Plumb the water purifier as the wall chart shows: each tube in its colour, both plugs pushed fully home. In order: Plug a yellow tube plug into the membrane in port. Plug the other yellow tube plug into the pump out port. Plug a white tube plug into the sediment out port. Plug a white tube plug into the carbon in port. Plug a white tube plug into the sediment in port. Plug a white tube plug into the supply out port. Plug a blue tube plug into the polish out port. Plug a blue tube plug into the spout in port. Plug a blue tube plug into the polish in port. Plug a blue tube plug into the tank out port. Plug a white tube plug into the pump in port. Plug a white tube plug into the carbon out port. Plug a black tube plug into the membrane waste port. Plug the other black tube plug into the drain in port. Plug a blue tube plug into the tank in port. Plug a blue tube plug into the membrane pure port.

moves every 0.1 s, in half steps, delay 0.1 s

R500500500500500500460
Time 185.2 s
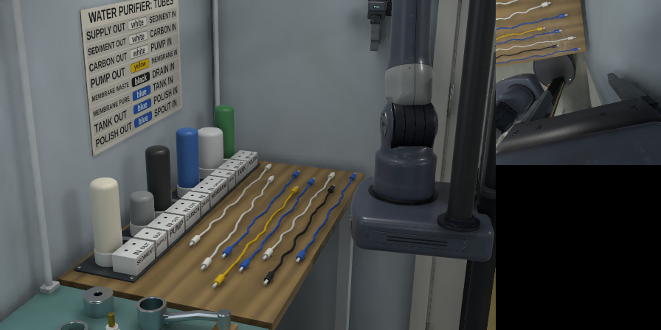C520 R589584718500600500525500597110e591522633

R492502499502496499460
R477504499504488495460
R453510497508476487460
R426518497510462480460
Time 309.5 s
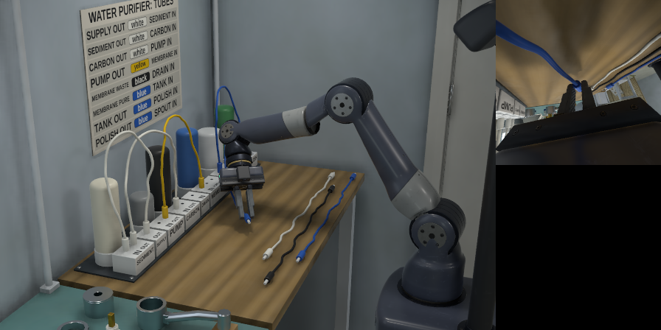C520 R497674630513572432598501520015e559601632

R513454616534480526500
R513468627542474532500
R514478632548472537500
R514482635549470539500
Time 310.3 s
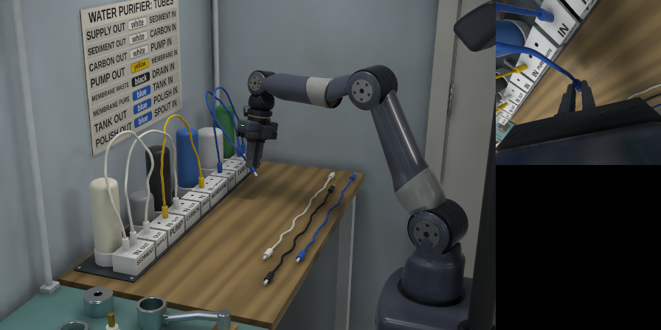C520 R501662685483598487575521563014e573594636

R489492634549472539500
R472500623550472540500
R458506606549472539500
R452510577545474534500
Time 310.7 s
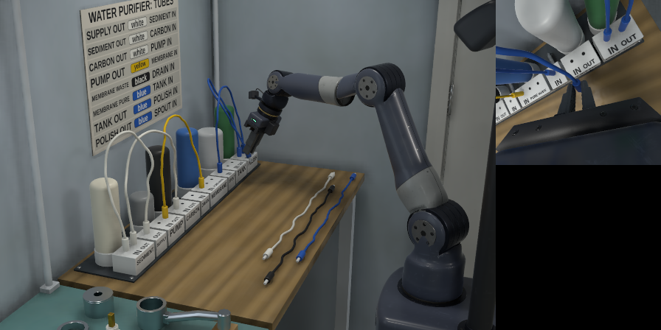C520 R498660710459590511556516581014e579594641

R454514550539478532500
R466510528528486523500
R479508515517492514500
R489504506508496506500
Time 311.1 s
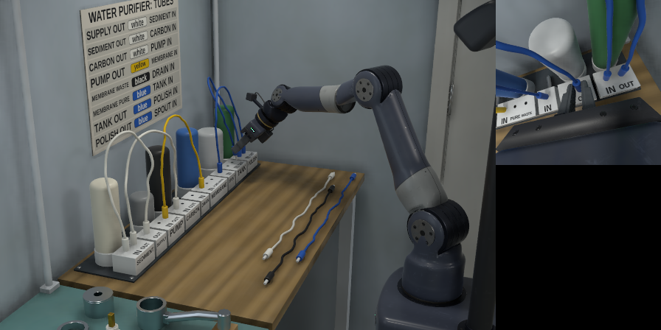C520 R488663723436573526539502592014e578596644

R496502501
hold
R500498500
hold
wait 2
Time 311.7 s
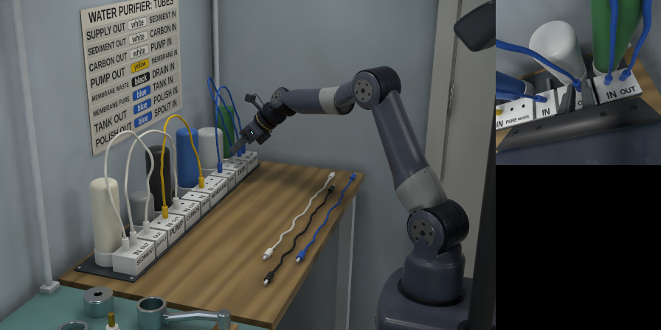C520 R486663723435571527538500592014e577597645

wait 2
R501498499500500503500
R501498499503500509500
R501498499506500514500
R501498499507500518500
R503496500507500521500
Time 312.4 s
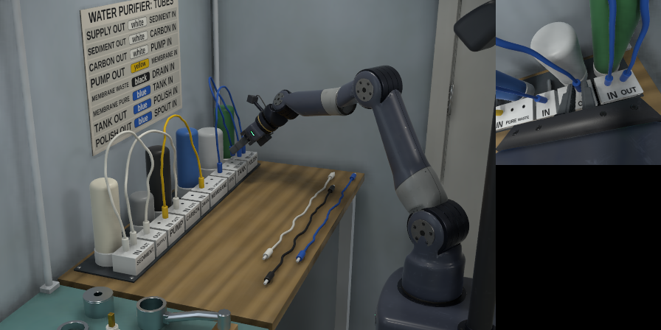C520 R486663723432568528538500592014e578596644

R503498500507500518500
R503498500506500511500
hold
hold
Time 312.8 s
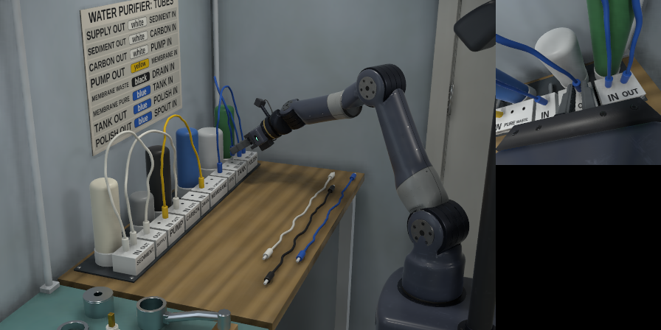C520 R487663723423557531538501592014e580595644

hold
hold
hold
hold
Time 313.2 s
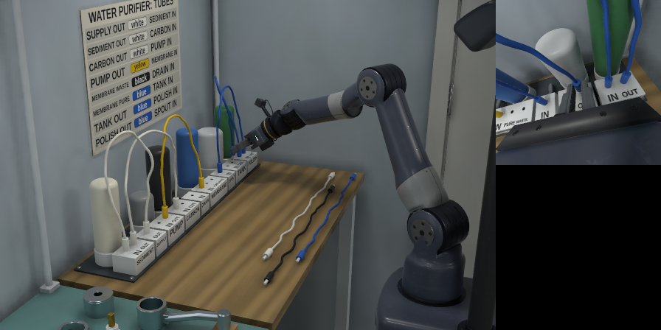C520 R487663723423556531538501593014e580595644

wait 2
R499504499
R499508499501500501500
R499508499
R500508500
R500508500
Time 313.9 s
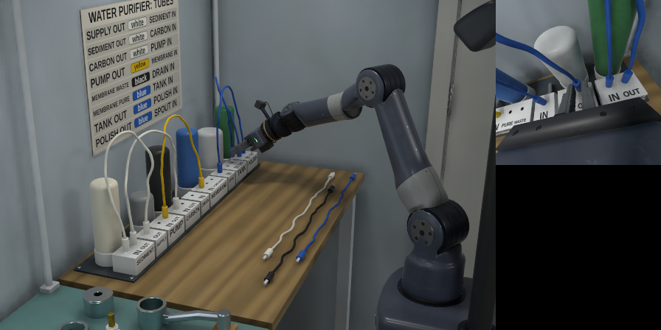C520 R486664723423555531538501593014e580595644

R503508500
R503508500
R501510499
R501508499
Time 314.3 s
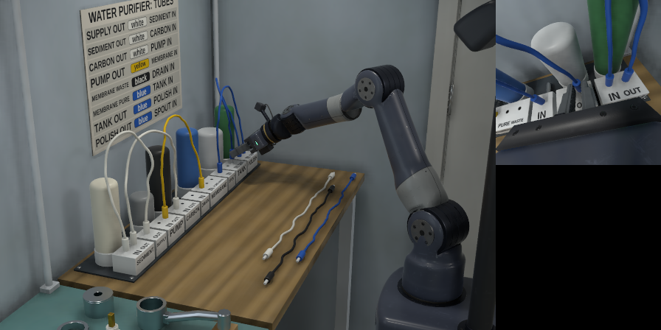C520 R486666723423555531538500593014e579596645

hold
hold
hold
R500514500
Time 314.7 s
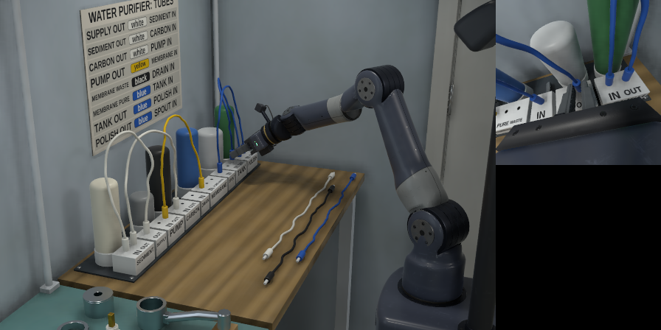C520 R486667723422554532538500593014e579596645

R500524500
R500526500
R499530499
R499530499497500497500
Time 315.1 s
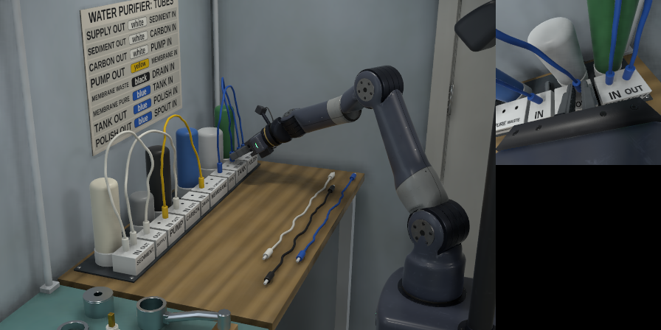C520 R486668723422554532538500593014e579596646

R500520497
R501508499
R501498499
R503496497
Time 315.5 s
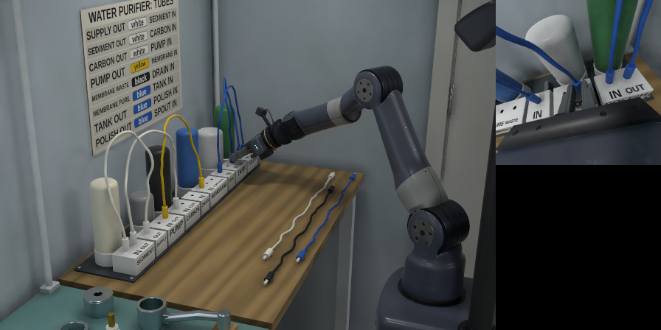C520 R486669723422553532538501592014e578597646

hold
hold
R501496499500500500512
hold
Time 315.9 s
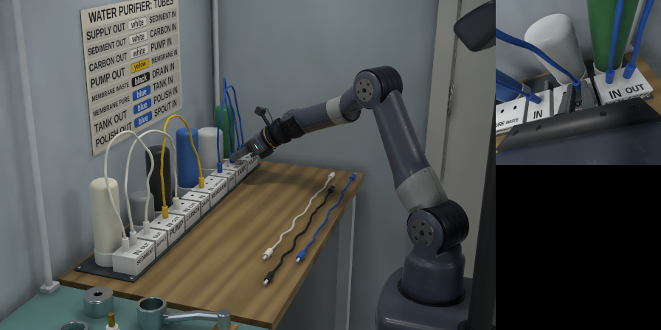C520 R486669723422555531538501592014e578597646

R501496499
hold
hold
hold
R513492493
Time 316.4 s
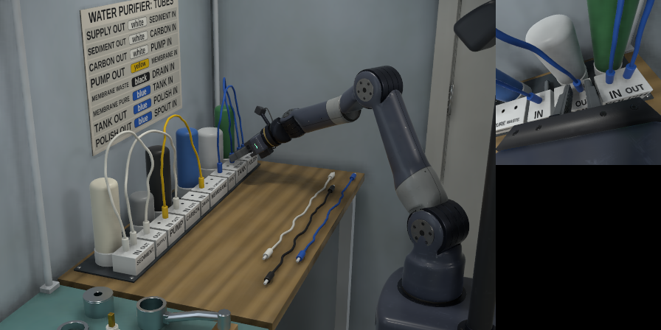C520 R486669723422555531538501592026e579597646

R527484482
R547476459499502499500
R560472436494504497500
R558474410482510493500
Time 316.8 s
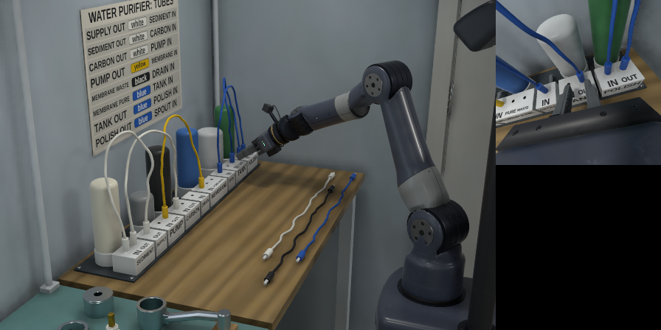C520 R494665717423556532539502592026e583592641

R548484392469518488500
R534494389461524485500
R522502391455526483500
R517508388451528481500
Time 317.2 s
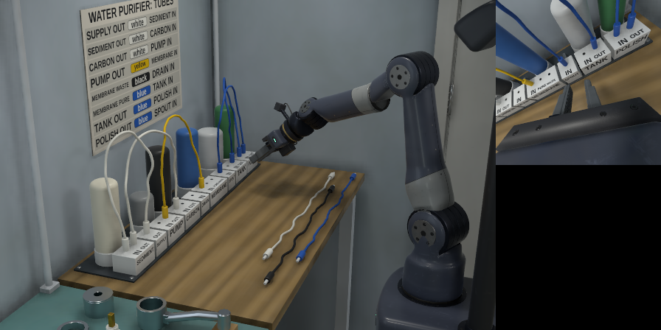C520 R503662695433569527553518583026e593584624

R514510383448532478500
R513510379447532477500
R511510374445534478500
R511510374444534480500
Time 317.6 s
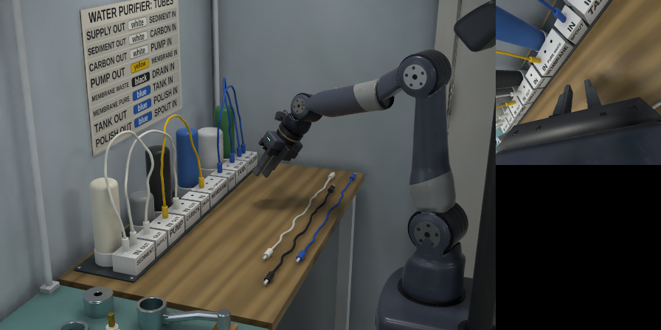C520 R506664669450586511574535557026e598582615

R511510374445532478500
R510510376444532477500
R511510374442534478500
R510512376444534480500
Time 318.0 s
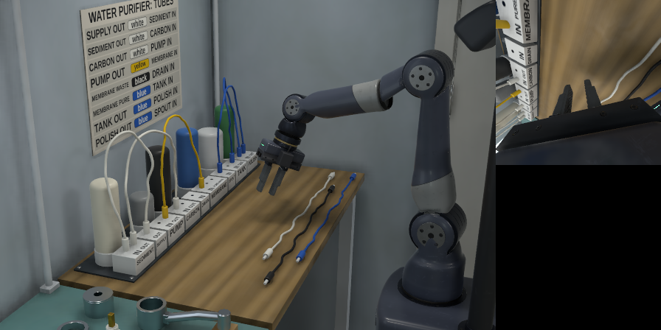C520 R509666642465592485590538520026e599581611

R510512376444532480500
R510518381442532478500
R510522390442534478500
R509524410446532480500
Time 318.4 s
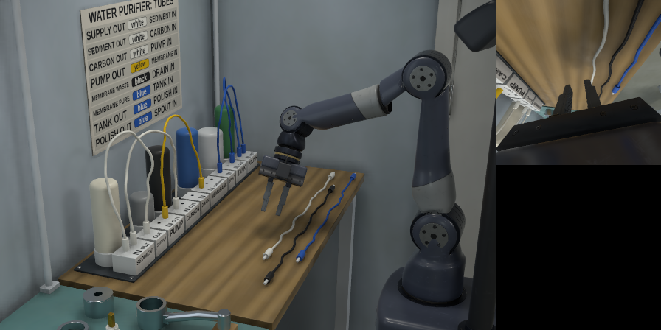C520 R511670616472585456596523484026e598581610

R508524434454528481500
R505522456463522485500
R503518475475514491500
R502510487487506496500
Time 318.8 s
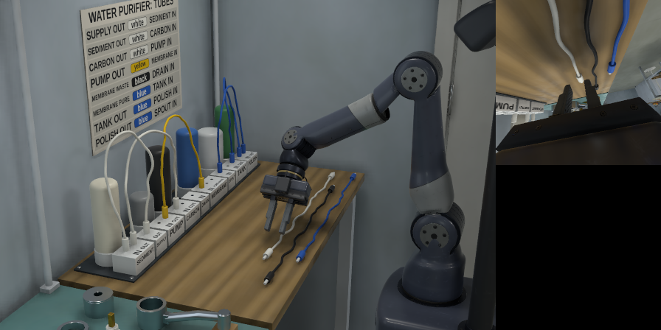C520 R513675603472573437592503461026e593582612

R501504496496502499500
R503502497
hold
hold
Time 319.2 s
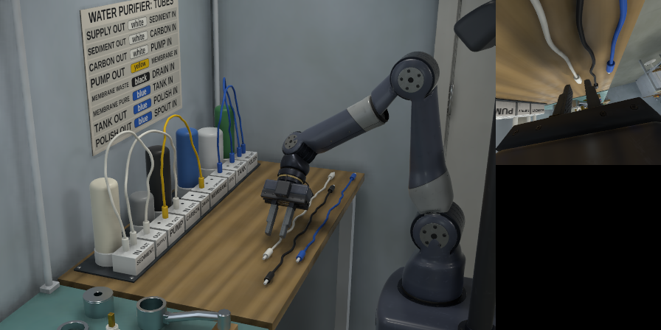C520 R513676602472571435591500460026e592582613

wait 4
R499500501
hold
hold
R500500497
R492508483500498500500
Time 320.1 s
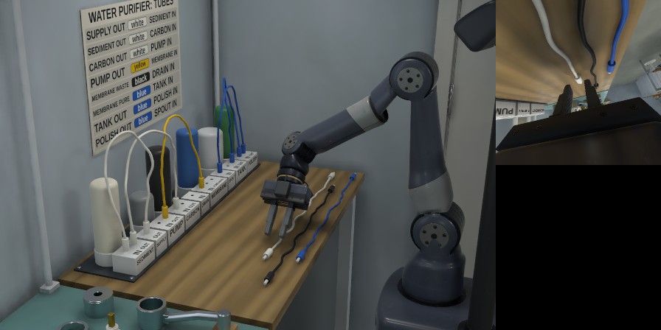C520 R513676602472571435592500460026e591582613

R482520467499496501500
R481528466
R486530474500498500500
R493522484
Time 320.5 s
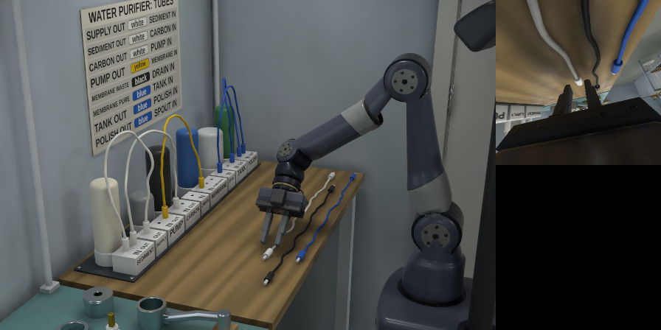C520 R510680596472570435592500462026e587584613

R499512493
hold
hold
R501498501500500500474
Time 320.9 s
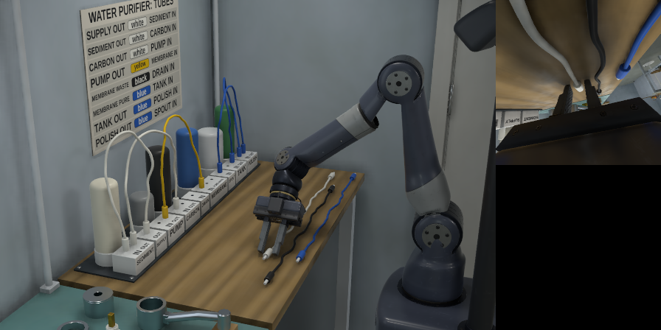C520 R509683594473571434593500462026e584584613

hold
hold
hold
hold
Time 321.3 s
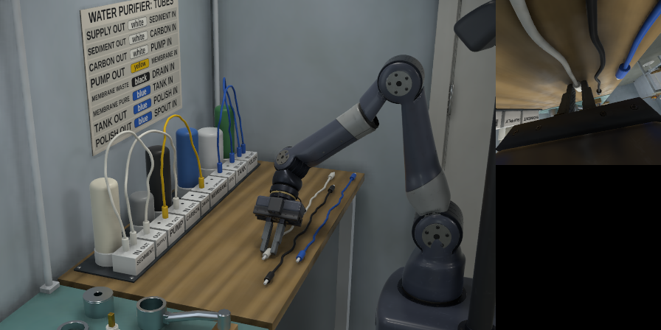C520 R509683594473571434593500462014e584584613

hold
R500490500
R499476501
R490458504504498501500
R476444507510492504500
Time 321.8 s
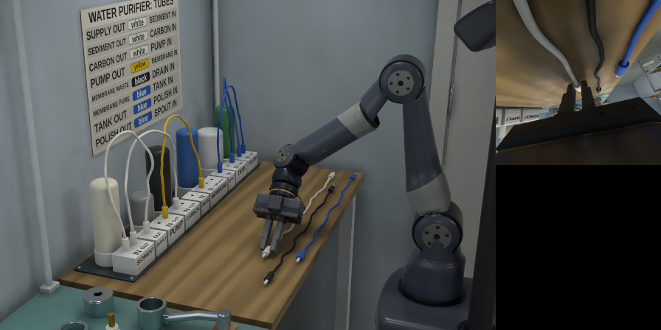C520 R508682594473571435593500462014e586584613

R460442511523482509500
R446446514537472515500
R436454515545466520500
R433464518549462522500
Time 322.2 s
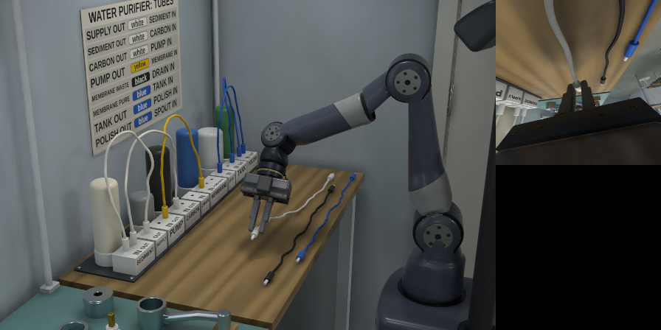C520 R500669596476579444596512476014e587583610

R428472520552460522500
R423478522552462522500
R423482522552462522500
R425484523552460522500
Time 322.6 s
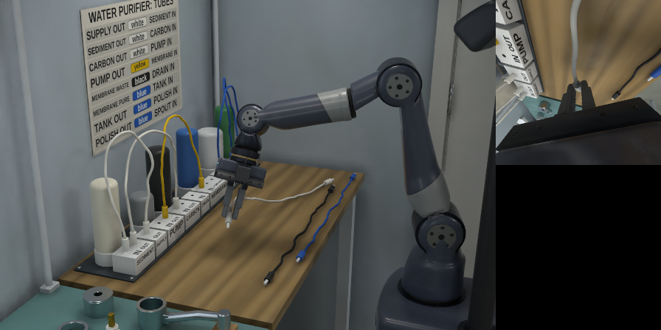C520 R484663600475592470595530513014e580585608

R423488525552460522500
R423492525552462522500
R423496527552462522500
R425500529553460523500
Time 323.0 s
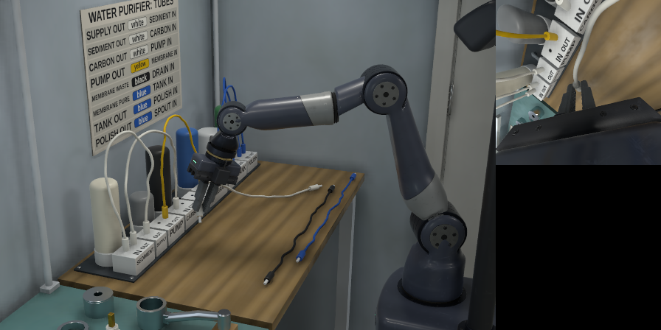C520 R469661604466594495582532547014e571589605

R429506528553460523500
R436508526551462523500
R450508524546464519500
R466508519539470517500
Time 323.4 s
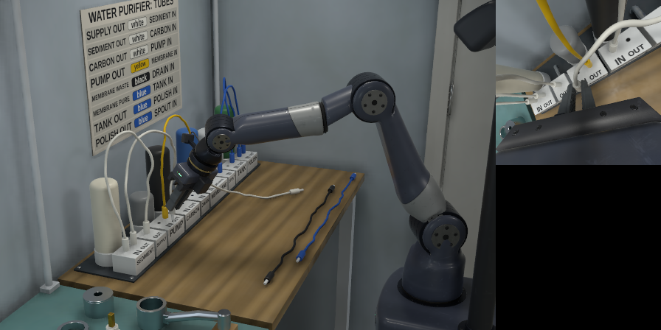C520 R452661610449584518558519579014e565592603

R479508512527480513500
R489504508515488507500
R496502504508494503500
R500500503
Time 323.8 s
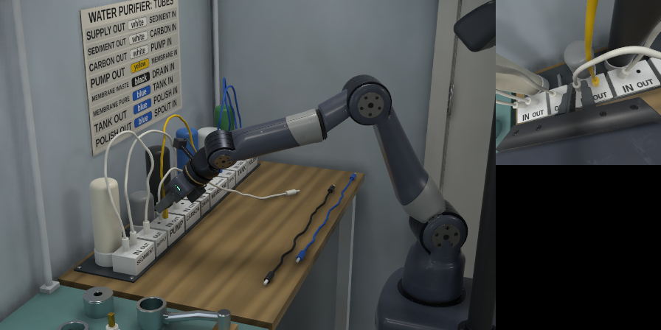C520 R444663613435571527539501592014e563593602

hold
hold
R501498501
hold
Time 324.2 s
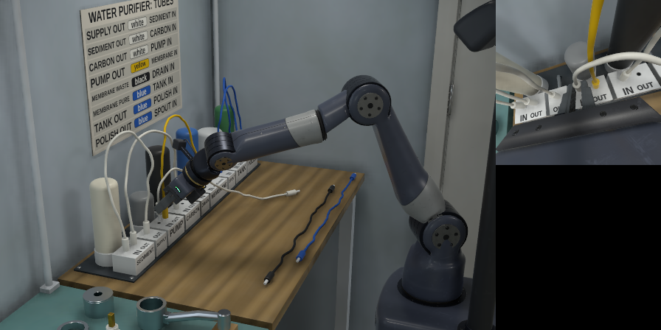C520 R444663613435571527538500592014e563593602

hold
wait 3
R504496501
hold
hold
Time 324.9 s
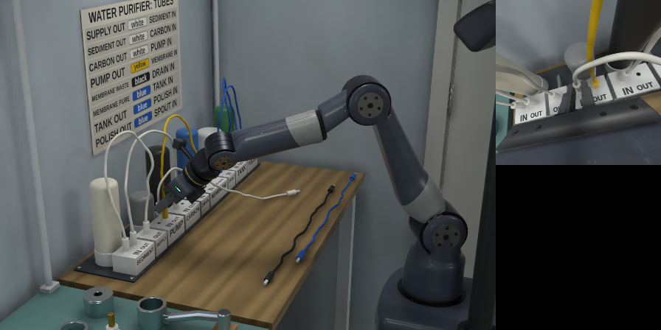C520 R444663613435571527538500592014e563593602

hold
R500504503
R499508504501500501500
R499508504
R501508501
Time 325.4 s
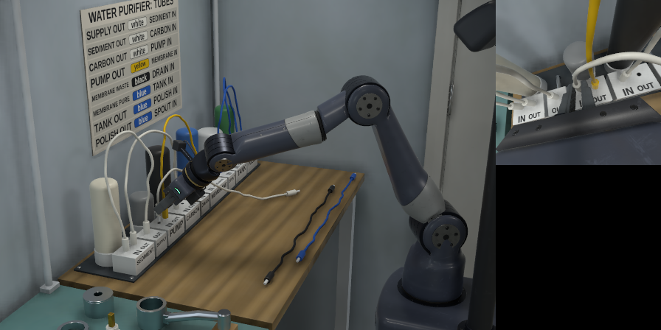C520 R444664614434570527538500592014e562594602

R503508500
R503508500
R501508501
R501510501
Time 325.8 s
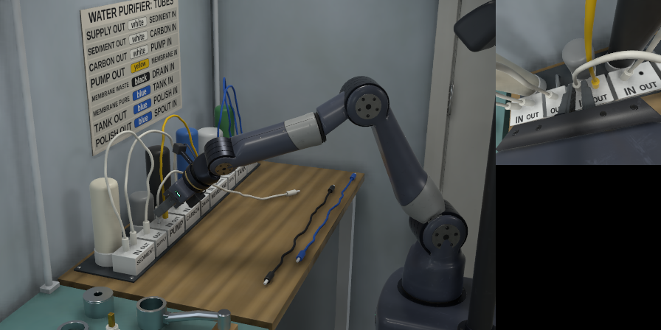C520 R444666614434570527538500592014e562594602

R503508503
hold
hold
R501514501
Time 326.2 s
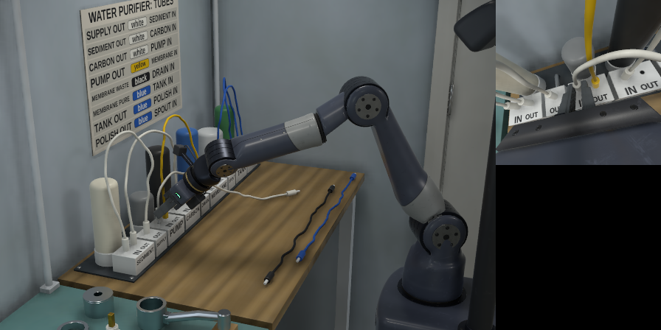C520 R444667614434570527538500592014e562594602

R501522501
R500526503
R500530503
R500528503
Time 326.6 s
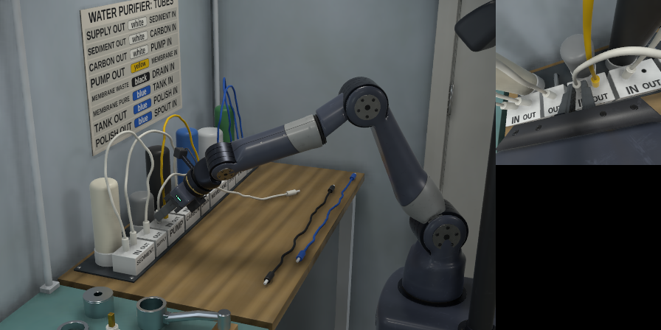C520 R444669614433569528538500592014e561595602

R500520503
R500508503
R501498501
R503494503
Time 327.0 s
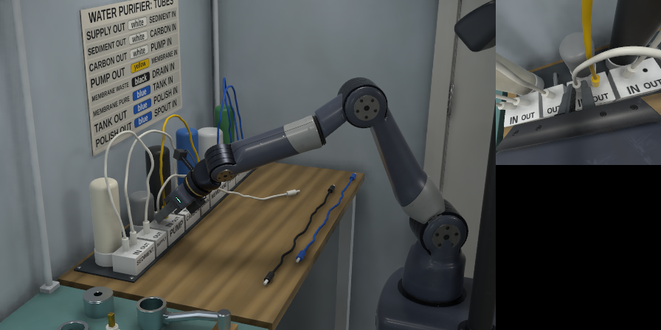C520 R443669614434570528538500592014e561595602

hold
hold
R501494501500500500512
hold
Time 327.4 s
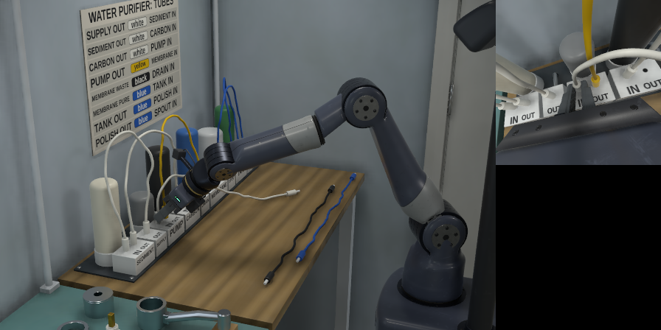C520 R443669614434570527538500592014e561595602

hold
hold
R503500500
hold
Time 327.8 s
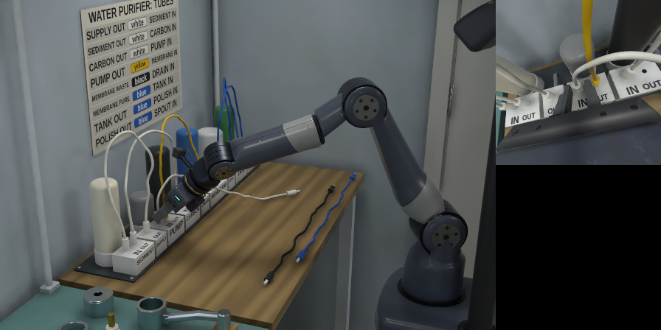C520 R443669614434570527538500592026e561595602

hold
hold
R517490497
R534482495
R565474501500498497500
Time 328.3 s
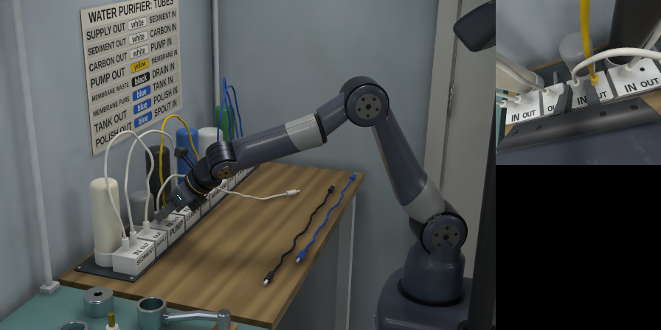C520 R446668613434570527538500592026e562594602

R592472514501496493500
R607478541502492479500
R608490568503486463500
R604500589503478449500
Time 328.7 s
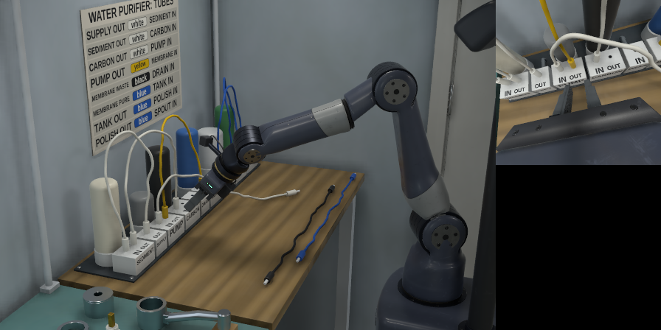C520 R465663619441577525533495594026e577586604

R595506594502474439500
R588510599502472436500
R588514604504472435500
R588514604505472434500
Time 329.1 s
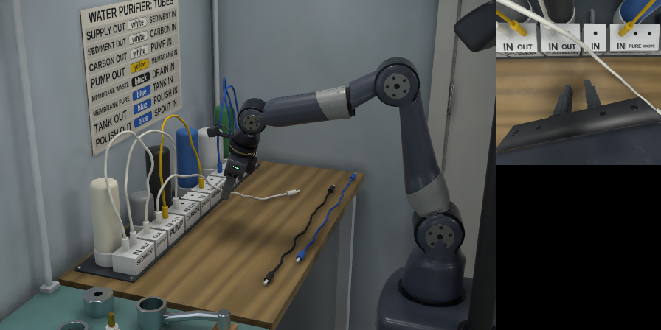C520 R485664640475595519509483598026e581585610

R587512603505472434500
R587514606504472435500
R585518604504472435500
R581522597506472435500
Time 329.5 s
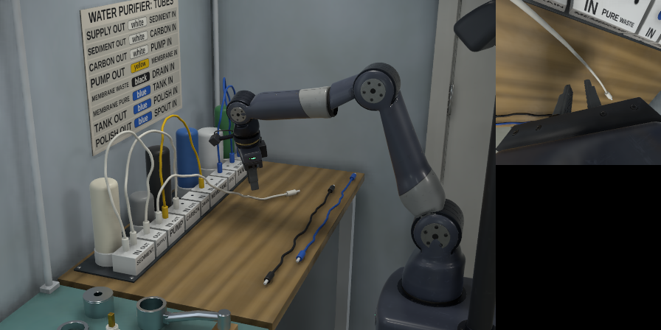C520 R504667662517596521479483596026e572590619

R574526587506474435500
R559526569503476441500
R542524549503478449500
R528520531503484463500
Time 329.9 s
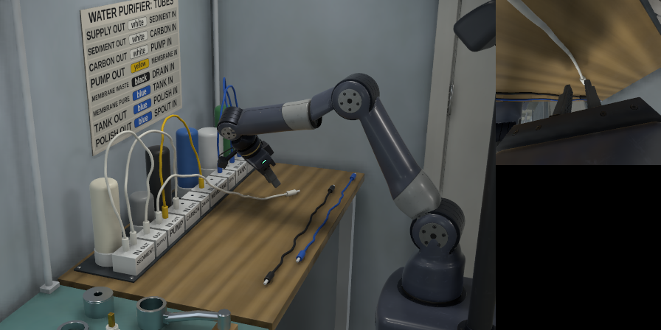C520 R518673679552580531455495589026e562598627

R517516517503490477500
R510508507
R506504503
hold
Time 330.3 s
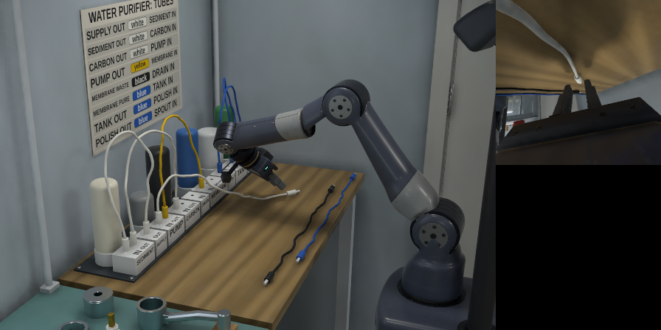C520 R521676682561571536449500586026e557602629

R501500501500500500500
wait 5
R501500499
hold
hold
R501498499
hold
R504500501
